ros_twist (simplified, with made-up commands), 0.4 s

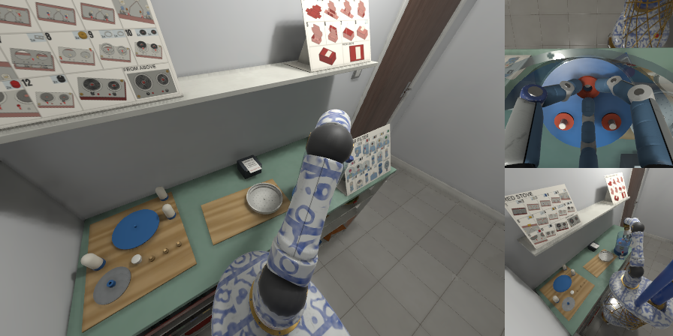R 296 -449 1074, -29 0 -96, 49 86 -15, 21, tips 0 -18 145, 16 8 146, -16 8 145. Base. Camera 11 110 1622, 63 -36 -69, -50 -87 0

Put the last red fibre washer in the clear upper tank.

twist: {linear: {x: -0.002, y: 0.000, z: -0.034}, angular: {x: 0.00, y: 0.00, z: 0.00}}
gripper: {position: 0.006}
thumb: {thumb_x: 0.000, thumb_y: 0.000, thumb_z: 0.000}
index: {index_x: 0.000, index_y: 0.000, index_z: 0.000}
middle: {middle_x: 0.000, middle_y: 0.000, middle_z: 0.000}
cmd_vel: {linear: {x: 0.000, y: 0.000}, angular: {z: 0.000}}
